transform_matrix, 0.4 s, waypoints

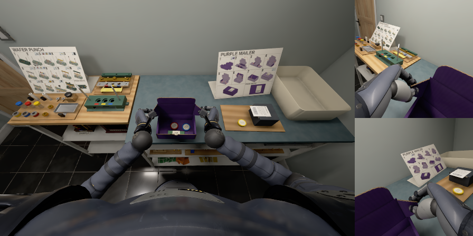R 499 -126 1029, 65 44 -62, 63 -77 11, 0, tips 14 41 124, 28 50 125, 8 55 126, -10 42 56, -22 42 51. L 491 127 1028, 67 -40 -62, -59 -80 -12, 0, tips 13 -40 124, 19 -52 126, 5 -52 125, -10 -42 56, -22 -42 51. Base. Head 0 57. Camera 120 0 1547, 54 0 -84, 0 -100 0
right matrix: 0.430 0.631 0.646 0.499 0.466 -0.768 0.440 -0.126 0.773 0.111 -0.624 1.029; gripper: 0.000; thumb: 0.014 0.041 0.124; index: 0.028 0.050 0.125; middle: 0.008 0.055 0.126; ring: -0.010 0.042 0.056; little: -0.022 0.042 0.051
left matrix: 0.455 -0.587 0.670 0.491 -0.444 -0.801 -0.401 0.127 0.772 -0.115 -0.625 1.028; gripper: 0.000; thumb: 0.013 -0.040 0.124; index: 0.019 -0.052 0.126; middle: 0.005 -0.052 0.125; ring: -0.010 -0.042 0.056; little: -0.022 -0.042 0.051
base: 0.000 0.000 0.000
head: -0.001 0.996

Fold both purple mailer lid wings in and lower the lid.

right matrix: 0.438 0.615 0.656 0.498 0.454 -0.781 0.429 -0.121 0.776 0.110 -0.621 1.028; thumb: 0.021 0.071 0.108; index: 0.019 0.036 0.118; middle: 0.004 0.035 0.115; ring: -0.010 0.043 0.055; little: -0.021 0.042 0.051
left matrix: 0.460 -0.582 0.670 0.491 -0.438 -0.806 -0.400 0.123 0.773 -0.110 -0.625 1.026; thumb: 0.019 -0.071 0.107; index: 0.019 -0.034 0.117; middle: 0.005 -0.035 0.115; ring: -0.010 -0.043 0.056; little: -0.021 -0.041 0.052
